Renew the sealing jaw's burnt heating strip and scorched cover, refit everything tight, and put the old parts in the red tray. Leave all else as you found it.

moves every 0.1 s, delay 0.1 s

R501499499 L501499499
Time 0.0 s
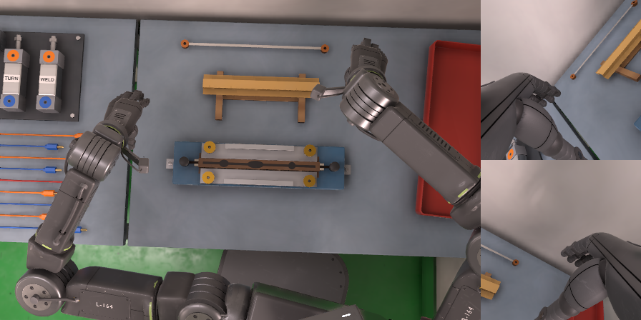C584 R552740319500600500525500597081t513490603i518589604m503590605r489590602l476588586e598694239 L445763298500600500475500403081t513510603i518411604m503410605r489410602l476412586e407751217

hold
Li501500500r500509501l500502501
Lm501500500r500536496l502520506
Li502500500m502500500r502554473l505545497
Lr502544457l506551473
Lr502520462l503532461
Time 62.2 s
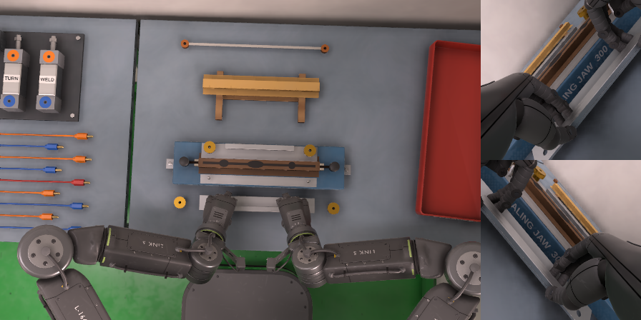C584 R524801255497599514478486596008t513526604i520548606m505545605r491535547l482535543e603737226 L491801255504599513471514405008t513474604i521452606m505455605r491465547l482465543e411735233

Rt501500500i500501500m500499500 Lt500499500i500500501m500500501
Rt500499500m500501500 Lt500501500i500499500m500499500
Rt500499500i500502500m500502500 Lt500501500i500498500m500498500
Rt500498500i500502500m500503500 Lt500502500i499498499m500498499
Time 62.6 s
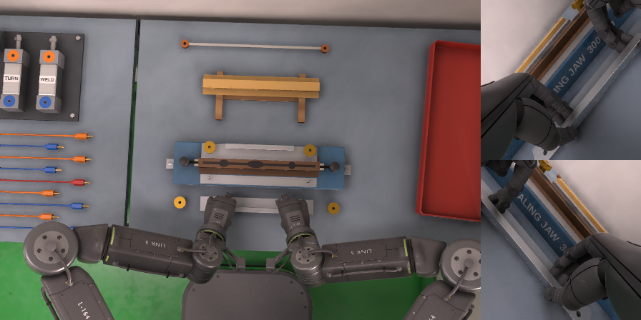C584 R524805254497599514478486596012t513524605i520550606m505546605r491535547l482535543e603740227 L491805255504599513471514405011t513476605i521451607m505454605r491465547l482465543e412738234

Rt500498500i500503500m500503500 Lt500502500i500494500m500497500
Rt500495499i500507499m500509500r500499503l500500501 Lt500506500i500488498m500491500r500500502l500501502
Rl501498503 Lt499505499i500489496m500491500r500501503l501502503
Rt500498500i500504500r500498504l500498504 Lt499502500i500492498r500501506l500502504
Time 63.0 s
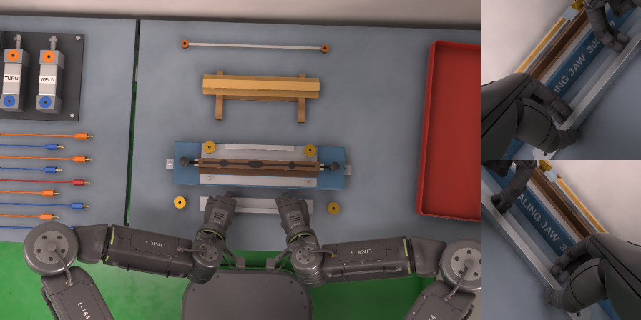C584 R524805254497599513478486596020t513520604i520554605m505552605r491534549l482535544e603740227 L491805255504599513471514405021t513480605i520446607m505448605r491465548l482466544e412738234

Rt500502500m500503500r500500505l500499502 Lt500498500i500499499
R500498499r500500504l500500501 L500498499t500496500
R500491499l500500501 L500491499r500501502l501500501
R500482499500502500500t500498500i500503499m500504500r500500502e500487499 L499482499500501500500t500502500i500497500m500496500r500500502l501500501
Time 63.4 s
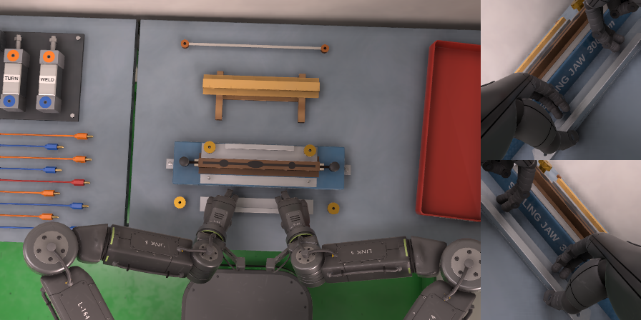C584 R524805254497599513478486596023t513521604i520557606m505557605r491534554l482533547e603740227 L491805255504599513471514405024t513479604i520442605m506443605r491466553l481467547e411738234

R498476500499507500500t500494500i500507499m500507500l500500501e491475504 L495476500499509500500t500506500i500494500m500493500l501500501
R497475502499514500500i500506500l501500501e481468509 L489475502498520501500l500500501
R493477504497525500500l501500501e460452517 L479478505497536502500t500504500r500500501l500500502e455474460
R492480506497534500500l501500501e440437518 L472481507496549502500e455468453
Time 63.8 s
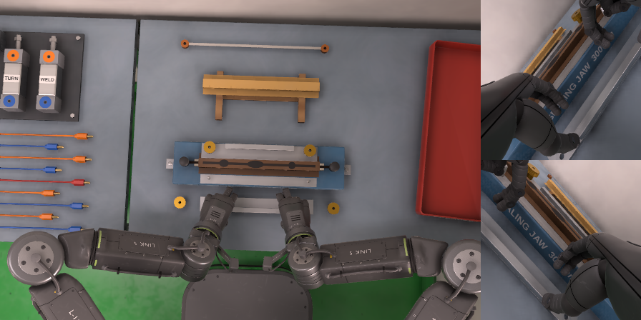C584 R524798255498599513487487598034t513516604i520563605m505563605r491534555l482533548e601734228 L489798255504599511459512410034t513484604i520437605m506437605r491466555l482467549e407734230

R492483507497535499500l500500502e436436513 L473483507497550500500e469460459
R495487506498531499500e444448506 L477485507499543499500e488456471
R497490505498526500500l500500501e455462501 L482486508500535499500e497468482
R498491504498523500500e463472499 L484488509501531500500e493495488
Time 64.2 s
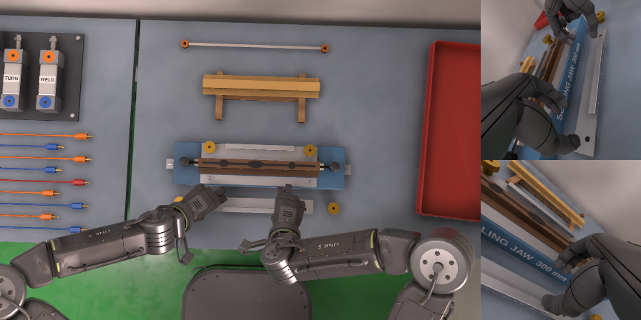C584 R521793257502600509523491597036t513515604i520564605m505564605r492534556l482533550e583715232 L480794257506600504419507442035t513485604i520437605m506437605r491466556l482467550e396722217

R496490505498526501500e463475497 L483488509500535501500e484529493
R494488506498531501500e459475495 L478488508499544502500e484544499
R493487507497537502500e454474493 L472486506499554502500e494540507
R492487508497542502500e452477492 L469485506499562502500e507526516
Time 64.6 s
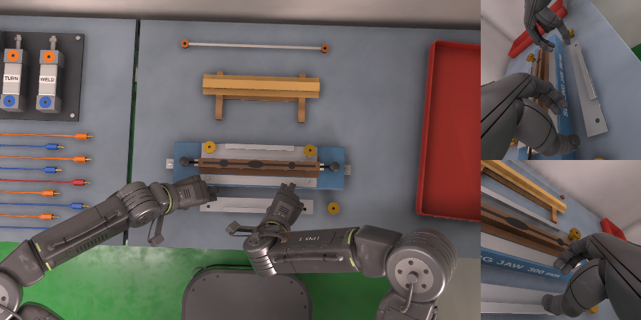C584 R520790259503600506552493585036t513515604i520564605m505564605r492534556l482533550e570706231 L474790260504600501402504479036t513485604i520437605m506437605r491466556l482467550e392726214

R493488508497545503500e451481491 L469486506500566502500e519511524
R493491508497544503500e454486492 L470489507500564502500e526503528
R494493507498539503500e462492493 L474492506501557502500e530486527
R495495505499528503500e473496496 L481496504500542502500e529475520
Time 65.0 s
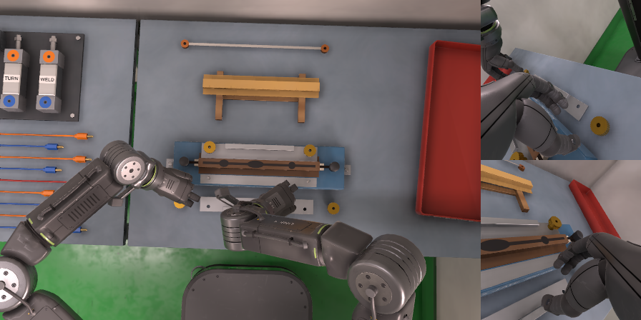C584 R517786262502600501586498551036t513515604i520564605m505564605r492534556l482533550e555699228 L463786263502600499412502548036t513485604i520437605m506437605r491466556l482467550e396732220

R497497502500517502500e484499498 L488497502501526502500e524471513
R500498500500508501500 L494497500501513502500e516479507
hold
hold
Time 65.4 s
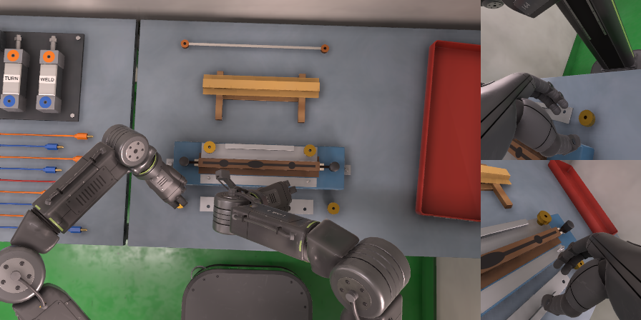C584 R516785263500600500595500532036t513515604i520564605m505564605r492534556l482533550e548698227 L459785264501600500430501572036t513485604i520437605m506437605r491466556l482467550e403724225

hold
hold
L501500499
hold
hold
R502500499 L502500499
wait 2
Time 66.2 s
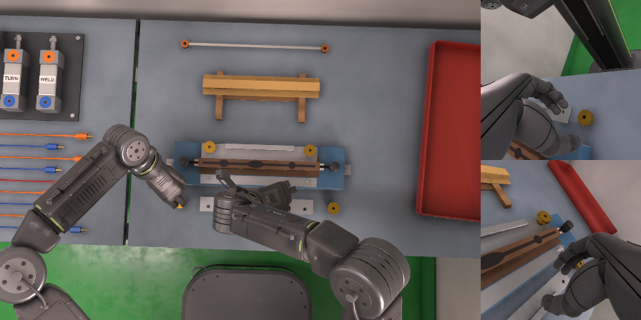C584 R516785263500600500595500532036t513515604i520564605m505564605r492534556l482533550e548698227 L459785264500600500431500572036t513485604i520437605m506437605r491466556l482467550e404723225

hold
hold
B505496500
B515488500
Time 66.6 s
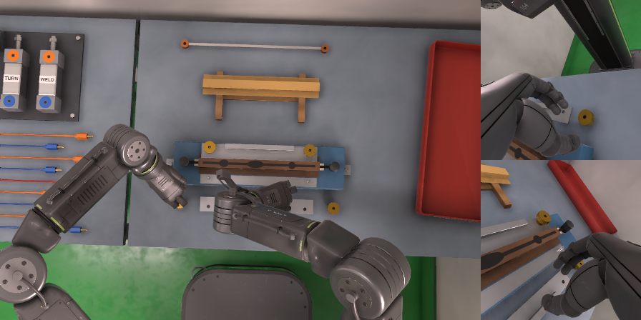C584 R517785263500600500595500532036t513515604i520564605m505564605r492534556l482533550e548698227 L459786264500600500431500572036t513485604i520437605m506437605r491466556l482467550e404723225

R503500500 B527479499
B537471499
B542467499
B541467499
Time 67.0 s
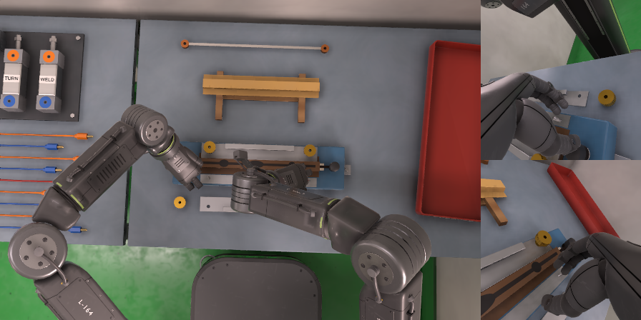C584 R527785275500600500595500532036t513515604i520564605m505564605r492534556l482533550e557698237 L469786276500600500431500572036t513485604i520437605m506437605r491466556l482467550e413723235

B535473498
L498498495500500500500 B524481499
L498498496 B511491500
hold
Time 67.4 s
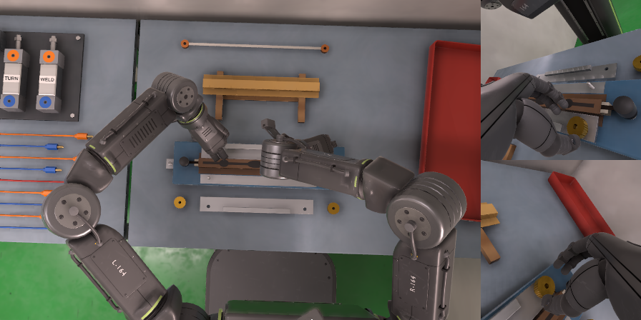C584 R539786288500600500595500531036t513515604i520564605m505564605r492534556l482533550e569697251 L481786290500600500431500573036t513485604i520437605m506437605r491466556l482467550e424723250

hold
hold
hold
hold
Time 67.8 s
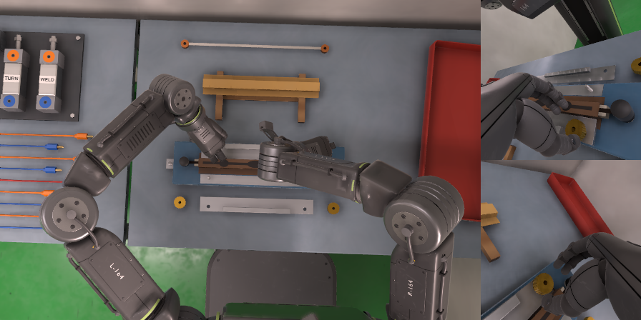C584 R538785287500600500595500531036t513515604i520564605m505564605r492534556l482533550e570698251 L480785289500600500431500573036t513485604i520437605m506437605r491466556l482467550e425723250

hold
hold
hold
hold
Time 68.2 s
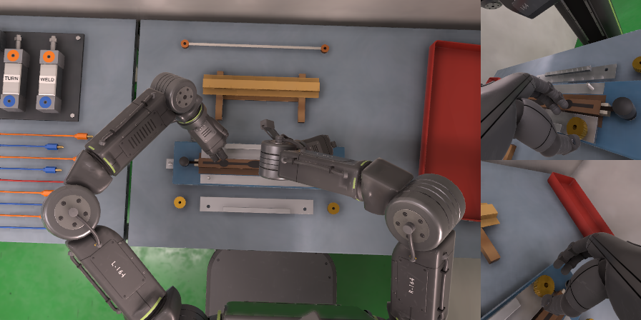C584 R538785287500600500595500531036t513515604i520564605m505564605r492534556l482533550e570698251 L480786289500600500431500573036t513485604i520437605m506437605r491466556l482467550e425723251

hold
R501505500 L502504500
R501511500e501510507 L502510500
R501516500e501514510 L501515500
R501518500e502516511 L501518500
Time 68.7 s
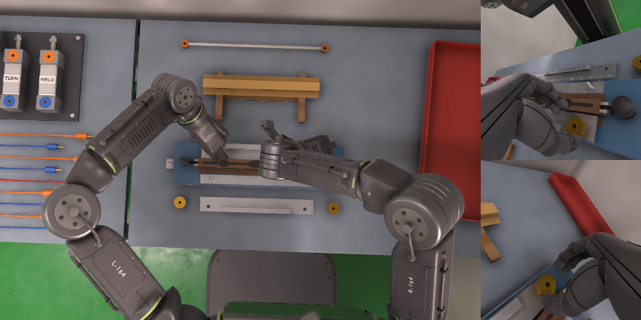C584 R538787288500600500595500532036t513515604i520564605m505564605r492534556l482533550e569699252 L481787289500600500431500573036t513485604i520437605m506437605r491466556l482467550e425724251

R501513500 L501513499
hold
R501502499
Rt500502500i500497500m500498500 Lt500496500i500502500m500502500
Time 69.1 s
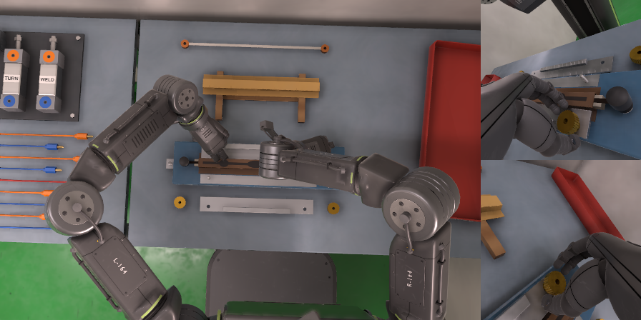C584 R538791288500600500595500531036t513515604i520564605m505564605r492534556l482533550e570702255 L481792290500600500431500573036t513485604i520437605m506437605r491466556l482467550e426726252

Rt500508500i500492500m500492500 Lt500491500i500508500m500508500
Rt500507500i500493500m500493500 Lt500494500i500507500m500506500
Rt501513498i499494499m500495499r500500499l500500499 Lt501487497i499506499m500506498r500500499l500500499
Rt503529489i498487495m499487494r500500498l500500498 Lt503472489i498511496m499511495r500500497l501500498
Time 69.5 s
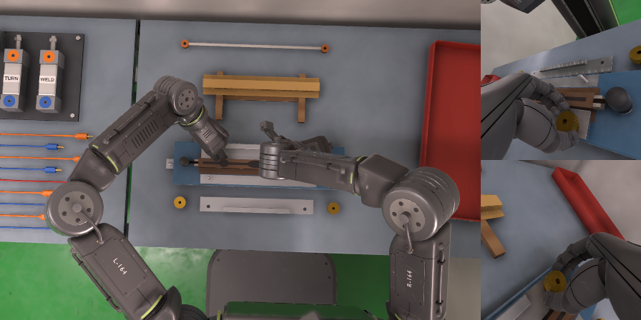C584 R538792288500600500595500531025t513521604i520557605m505558605r492534556l482533550e570703255 L481792289500600500431500573025t513480605i520443605m506442605r491466556l482467550e426726252

Rt506542476i497478491m499479489r500500497l501500498 L501499499t506458476i498519492m499519491
Rt506543473i497477490m499478488l501500498 Lt506457473i498521491m499520490l501500498
Rt506543473i497476490m500477489r500500498l501501498 Lt507456473i497523491m499522489r500500498l501500498
Rr500500498 Lm499523489r500500498
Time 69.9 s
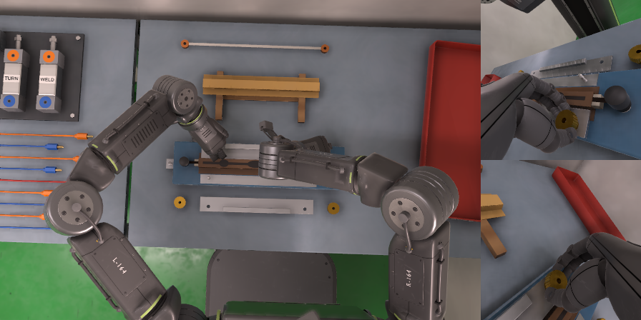C584 R538792288500600500595500532020t513524604i517556605m505557604r492534553l482533548e570703255 L480792290500600500431500573019t513476604i521444604m506443604r492466553l482467548e426726252

Rt505543472r500500498l500500498 Lr500500498l500500498
Rt505542473i493482492r500500498l500500498 Lt507456472i495521491r500500498l500500498
Rt504539477i492488494m499478489r500500498 Lt506458474i495520491m503519490r500500498
Rt503535481i493488495m499480490r500500498l500500498 Lt506460477i493518493m504517492r500500498l500499498
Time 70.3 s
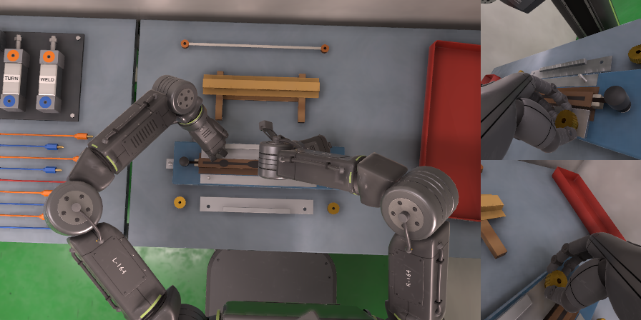C584 R538792288500600500595500532016t514525604i524550604m505557605r492533551l482534546e570703255 L480792290500600500431500573017t513476604i524446604m500446604r492466551l482467545e426726252

R503499497500487500500t502531484i496487495m502482492r500501498 L503499498501487500500t504465481i491513494m505516492r500499498
R503499497500463500500t500532484i497484494m504482492l500501499 L503499498501463500500t503467483i493514494m504516492e474509480
R502499497500441500500t499534482r500501499l500501499 L503499498501441500500t502468485m502515493r500499499l500499499e459517466
R502499497499427500500e554498498 L502499499500427500500t500468484m502515493r500499499
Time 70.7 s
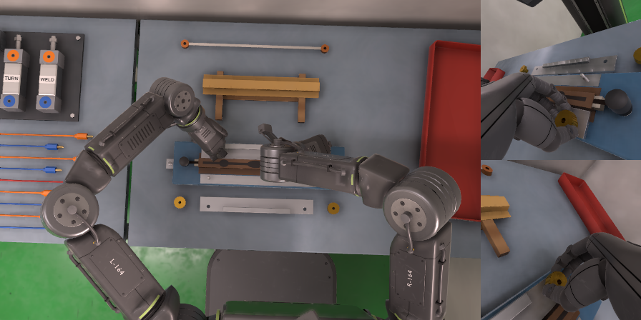C584 R538792288500600500590500544017t518525604i520554604m504556604r492534548l482534544e571701254 L480792290500600500422500563018t516475604i521445605m503445604r492466548l482466544e423726250

R502499497500424500500e569507499 L502499500500424499500t501466482i496518493m502517492e461509456
R503499498500425501500t497534483m501483492r500501499e576516498 L503499500500425499500t501465481m502519491e469503460
R503499498500428501500e578524494 L503499500501429499500t503460475i496523490m501522488r500499499
R503499498501432500500t496534482l500501500e577533492 L503499500501433498500t503459474m501523488e487497478
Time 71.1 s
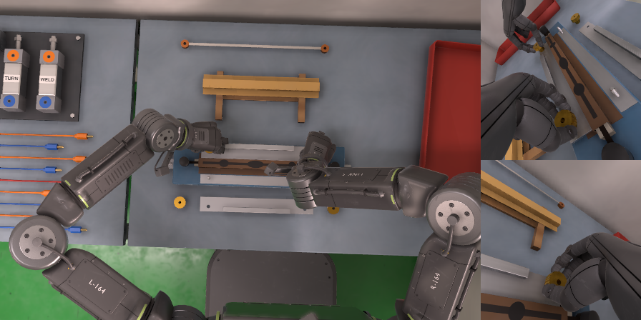C584 R538792288500600499530501595017t518525604i520554605m504556604r492535548l482535543e590701253 L480792289498600499401498486018t515475604i521444605m503443604r492465548l482465543e410729236

R503499499501436500500t497533484i498486495m500484493e569535489 L503499499501437498500t505458473i498525489m498522489e491507487
R503499499502440500500t497517494i499493498m500492497e557532487 L502499499502440498500t504462480i501520493m498517493l500499500e494519497
R503500500501443501500t501500500i499500500m500499500l500499500e538521488 L501498500502443499500t504469486i502516495m501514495
R503500500500446501500i499500500m500499500 L501498502502445499500t504474490i500514496m503512496
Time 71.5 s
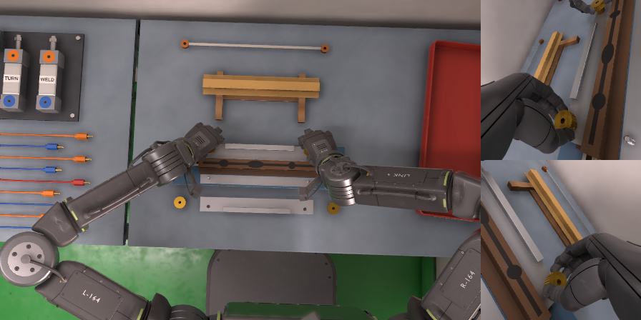C584 R538792287501600499458501591018t517525604i521554605m504556605r492535547l482535543e612711251 L481792289499600498435498424019t510475603i518443605m502444604r492464547l482465543e406730230

R503499501501448501500e516510494 L501498501502448500500t504482494i498509497m501509497
R501499501501450502500t494503500i499499500m501499500r500498508l501498507e520531500 L501498501502450500500t504486496i498507498m500506498
R501499501501451502500t495513497i498493498m501494498r500499507l501499506 L501499500501451500500t504488497i498505498m499504498e529483533
R501499501500449502500t497526490i498487496m501488495r500500503l501500503 L502499500500449500500t504486496i498507498m499506498e541468537
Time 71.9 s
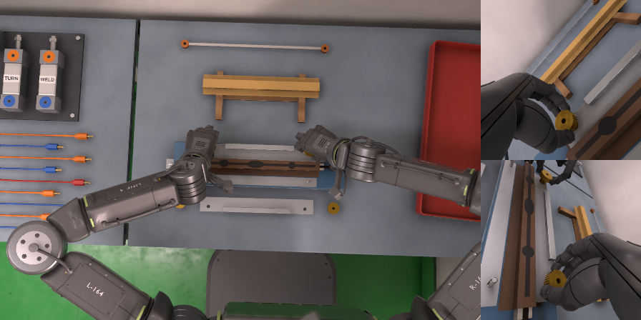C584 R538792287502600499415502552021t519523604i521556605m504557605r492535549l482534544e619716248 L481792289500600499489499401021t510477604i520444605m506443605r492464547l482464543e410731237

R501499501500440502500t500535483i497483494m500484493r500500498l500501498 L502499500500440500500t505478493i498511497m499510497e564442540
R501499501500430502500t499532485m500485494r500500498 L500499500500431501500t506468486i498517494m499516494e584426537
R500499501500423502500t498530487i498485495r500500498 L499499500500424502500t508464481i498521492m499520491e598426529
R500499500499428503500t497520493i499489497m500491497e458524528 L499498500501428502500t505476491i499514496m500514495e594439517
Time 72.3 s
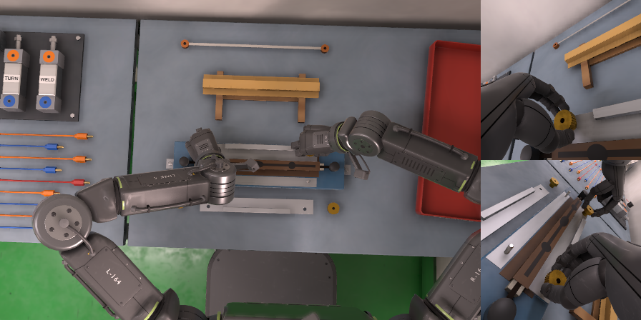C584 R538792288503600500400503491017t520526604i520556605m504556605r492534551l482534546e621732253 L481792289502600499550498414020t510475604i519443605m505442605r492464547l482464543e426717249

R499498500499449503500t499504499i500497499m500497499r500500501 L499498500501449502500t501494498i499503499m501503499e569460507
Rt499498500i499500500m500500499l500500501 L499498499501472501500t499501500i499499500m501499500
Rt499498500i499501500m500501500r500500501 L499498499t499501500i499498500m500498500
Rt499498500i499501500m500501500 Lt500501500i500498500m500497500
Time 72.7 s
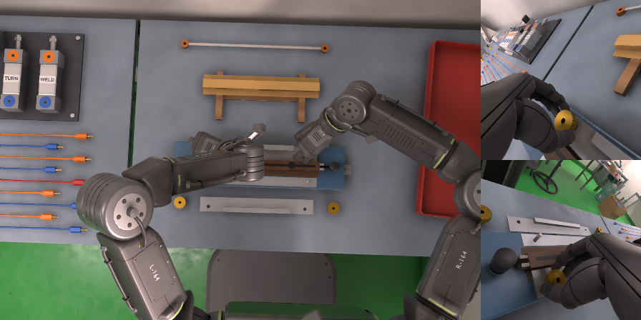C584 R539792288500600500425500433020t521525604i521558605m504558605r492534552l482534546e610738260 L481792290500600500592500460023t510477604i519443605m505442605r492464547l482464543e450701253

Rt499498500i500502500m500502500 Lt500502500i500498500m500497500
Rt497493500i500505500m501506500r500500501l500500501 Lt501506500i500496500m500496500r500500501l500500501
Rt494492500r500500502l500499502 Lt502506500m500498500r500503503l500502504
R500500499t494494500m501503500 Lt502504500r500502505l500501503
